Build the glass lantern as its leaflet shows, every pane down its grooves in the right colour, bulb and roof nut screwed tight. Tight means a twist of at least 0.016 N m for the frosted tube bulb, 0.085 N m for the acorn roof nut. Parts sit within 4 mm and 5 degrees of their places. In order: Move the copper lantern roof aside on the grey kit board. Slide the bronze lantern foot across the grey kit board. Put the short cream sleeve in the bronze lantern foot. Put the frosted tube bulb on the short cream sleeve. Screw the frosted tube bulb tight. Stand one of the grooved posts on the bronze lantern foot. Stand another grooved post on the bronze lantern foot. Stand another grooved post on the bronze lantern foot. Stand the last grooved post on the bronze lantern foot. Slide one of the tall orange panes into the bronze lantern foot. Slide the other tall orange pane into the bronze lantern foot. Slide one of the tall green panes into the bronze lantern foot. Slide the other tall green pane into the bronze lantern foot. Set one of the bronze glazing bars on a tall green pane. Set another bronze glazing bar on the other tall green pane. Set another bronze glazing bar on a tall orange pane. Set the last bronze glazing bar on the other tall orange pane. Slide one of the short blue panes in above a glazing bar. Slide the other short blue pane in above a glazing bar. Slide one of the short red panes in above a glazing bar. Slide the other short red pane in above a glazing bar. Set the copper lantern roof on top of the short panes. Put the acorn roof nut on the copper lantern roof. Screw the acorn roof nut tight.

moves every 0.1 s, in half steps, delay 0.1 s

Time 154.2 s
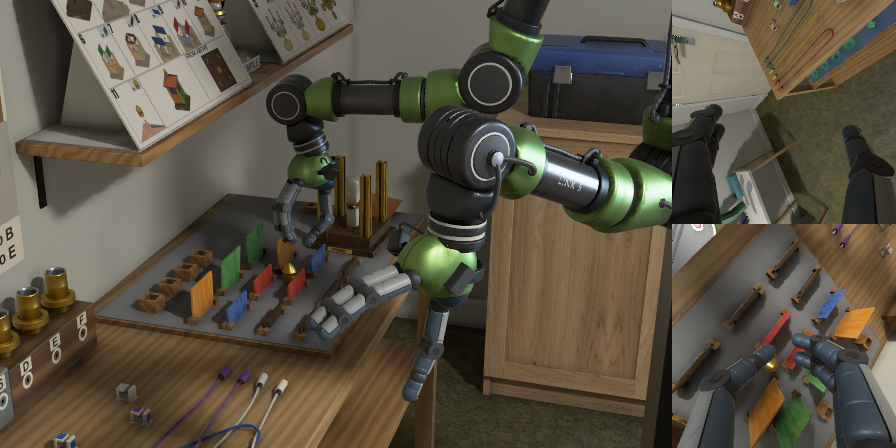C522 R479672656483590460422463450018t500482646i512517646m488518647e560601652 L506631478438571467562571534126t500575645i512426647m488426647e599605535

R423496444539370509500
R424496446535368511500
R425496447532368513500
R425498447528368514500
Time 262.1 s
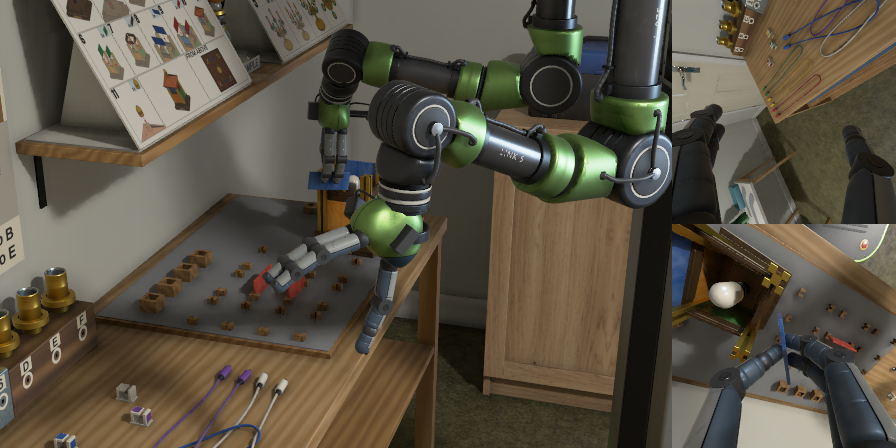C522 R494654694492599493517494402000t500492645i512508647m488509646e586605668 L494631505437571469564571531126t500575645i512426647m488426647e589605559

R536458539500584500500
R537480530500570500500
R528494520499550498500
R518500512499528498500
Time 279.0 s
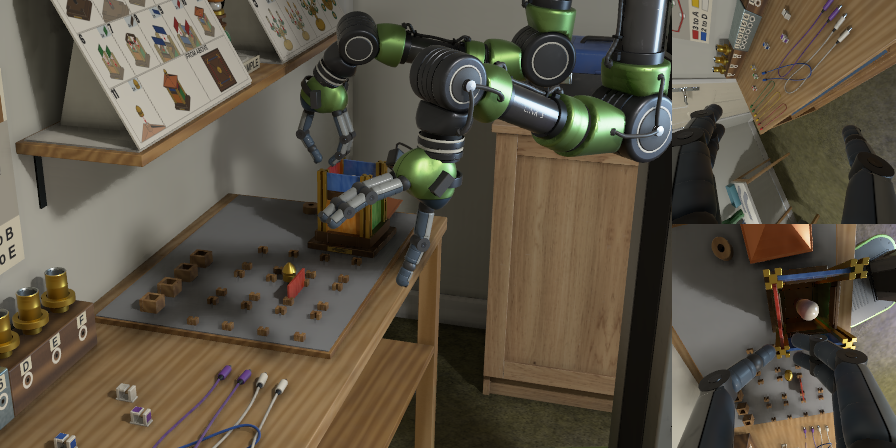C522 R491651705503600499593497462018t500482646i512517647m488517646e590605713 L508631550437571469564571531126t500575645i512426647m488426647e603605604

R475550376500494500500
R476560373
R476564373497496499500
R476566373497496499500
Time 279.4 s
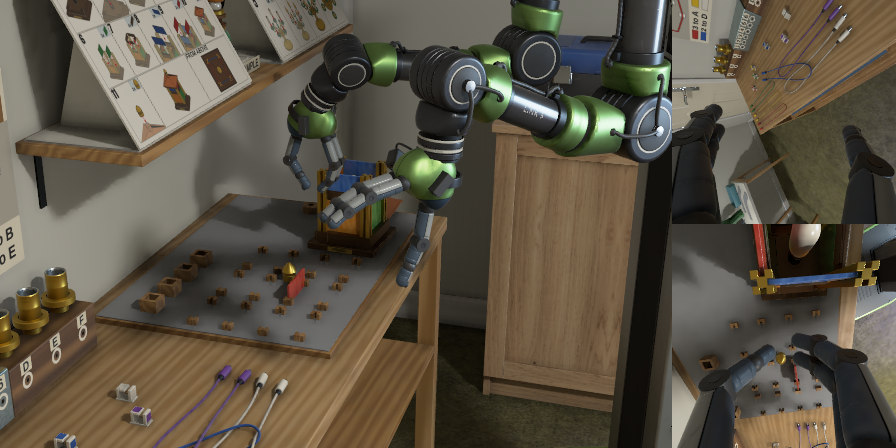C522 R486659684504600500594497465018t500482646i512517647m488517646e582604708 L508631550437571469564571531126t500575645i512426647m488426647e603605604

R476566373497494499500
R478566379
R480566389497496499500
R484560413
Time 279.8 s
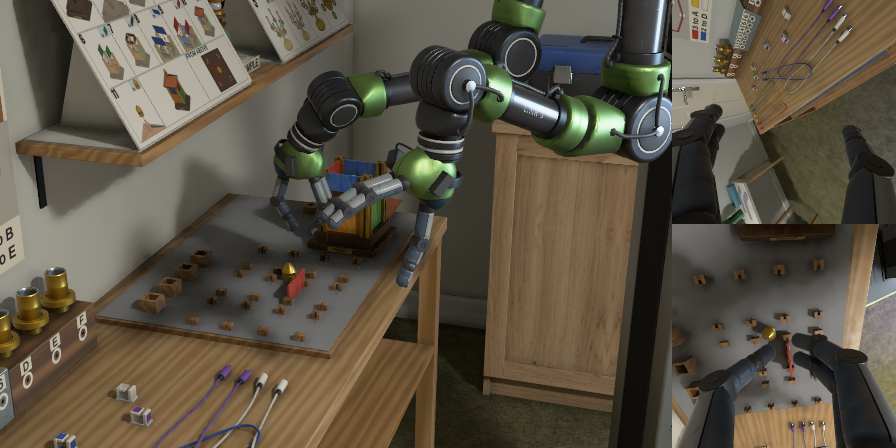C522 R481670663505600499595495468018t500482646i512517647m488517646e571600699 L508631550437571469564571531126t500575645i512426647m488426647e603605604

R490552441
R496536467498498501500
R501520487
hold
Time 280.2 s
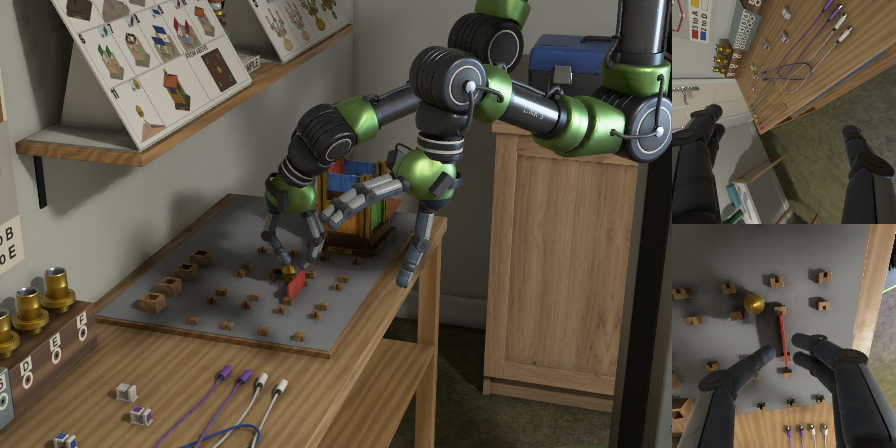C522 R479680651506600499595494469018t500482646i512517647m488517646e562596691 L508631550437571469564570531126t500575645i512426647m488426647e603605604

hold
hold
hold
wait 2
R501498502
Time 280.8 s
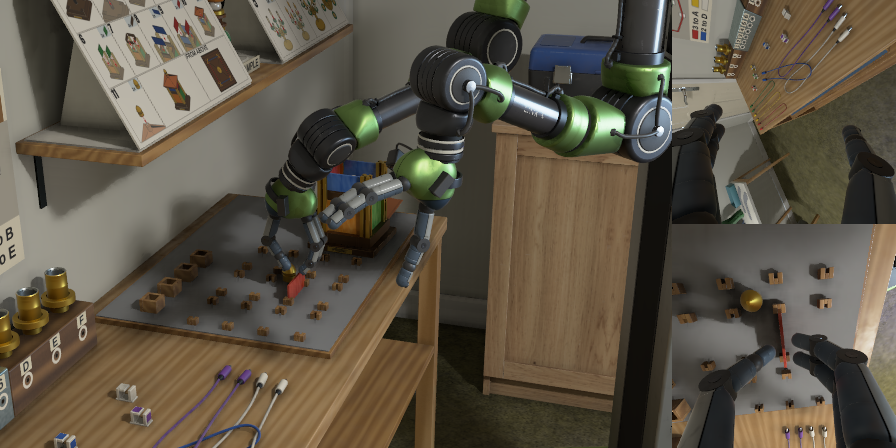C522 R479681650505600498595495470018t500482646i512517647m488517646e561595690 L508631550437571469564570531126t500575645i512426647m488426647e603605604

R499498503
hold
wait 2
R503514501
R503530501t500505500i500496500m500496500
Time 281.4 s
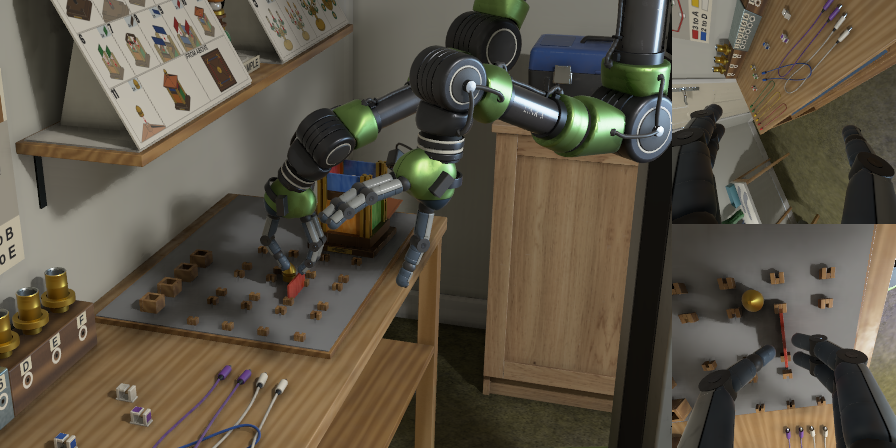C522 R479681650505600498595495470018t500482646i512517647m488517646e561595690 L508631550437571469564571531126t500575645i512426647m488426647e603605604

R503540501t500506500i500495500m500495500
R501538502i500495500
R500526500t500506500i500495500m500495500
Rt500506500i500495500m500495500
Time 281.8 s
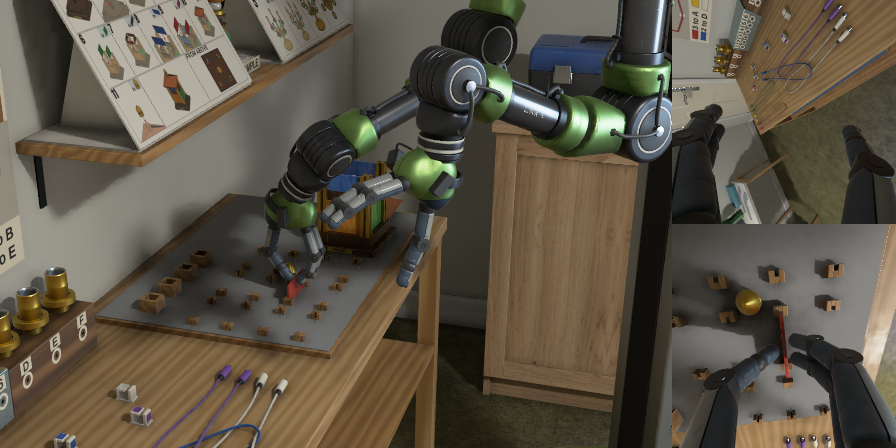C522 R479687650505600498595495470009t500487646i512513647m488513647e558593688 L508631550437571469564571531126t500575645i512426647m488426647e603605604

Rt500506500i500495500m500495500
Rt500505500i500495500m500495500
Rt500503499i500498499m500498499
Rt500506497i500496498m500496498
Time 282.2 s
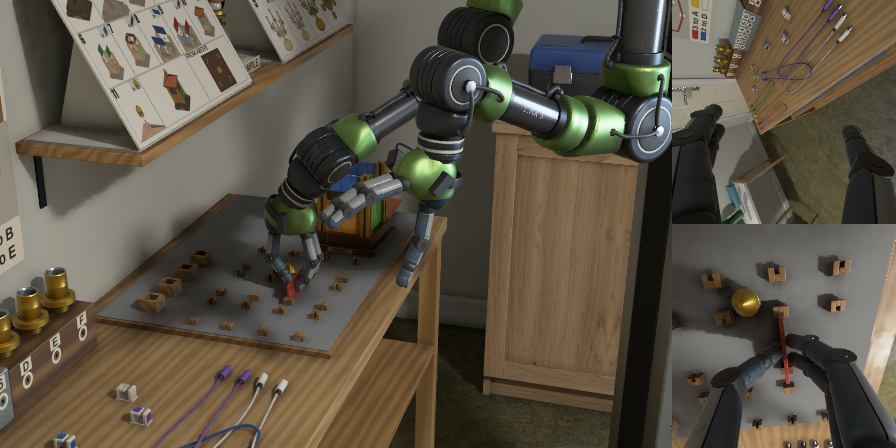C522 R479688650505600498595495470001t500491646i512509647m488509647e557593688 L508631550437571469564571531126t500575645i512426647m488426647e603605604

Rt500509495i500494497m500494497
Ri500493497m500493497
Rt500509496i500492497m500492497
hold
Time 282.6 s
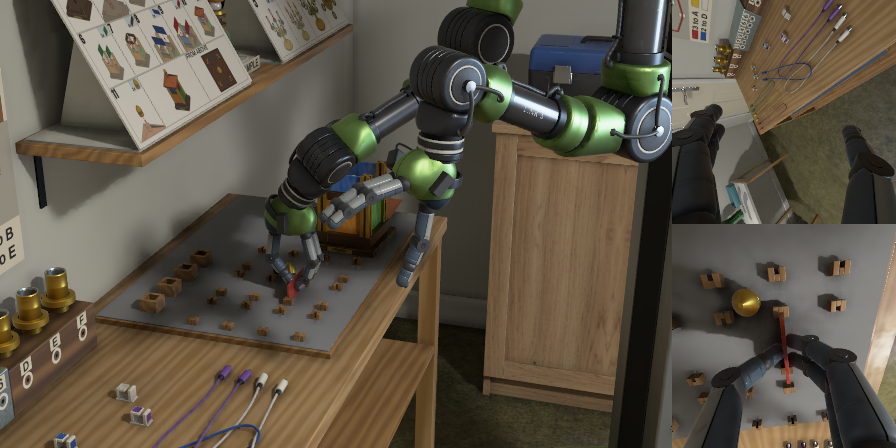C522 R479689650505600498595495470000t500493645i512509647m488509647e557593688 L508631550437571469564570531126t500575645i512426647m488426647e603605604

hold
R502480504
R504462505
R508444514
R519434529
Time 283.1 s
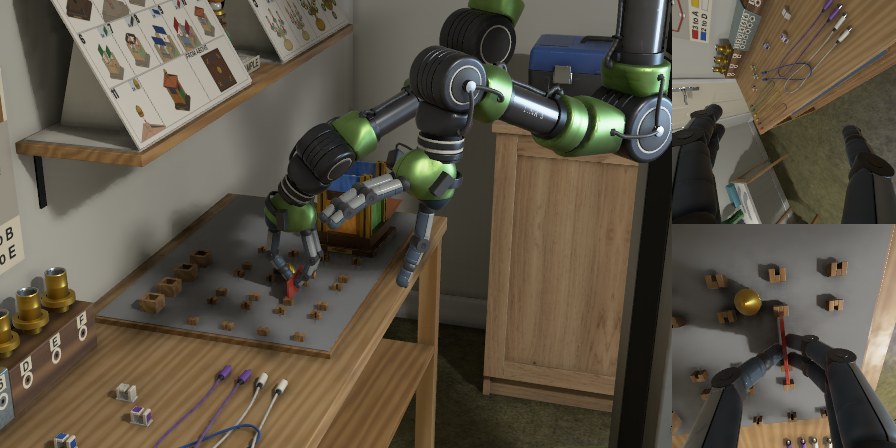C522 R479686650505600498595495470000t500492645i512509647m488509647e559594689 L508631550437571469564570531126t500575645i512426647m488426647e603605604

R531422552
R544416572
R554412590498502501500
R560410598
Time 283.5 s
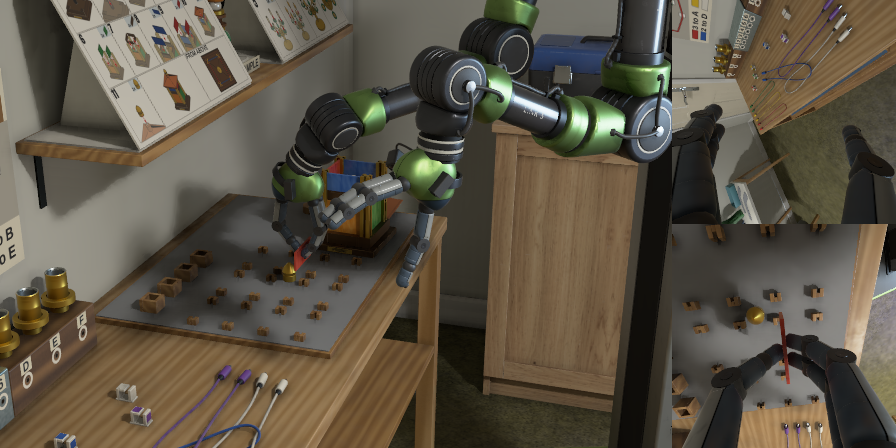C522 R483674657505600498595495470000t500492645i512509647m488509647e569600697 L508631550437571469564571531126t500575645i512426647m488426647e603605604

R562410604
R562412604499500498500
R563416606499500498500
R565422605497502499500
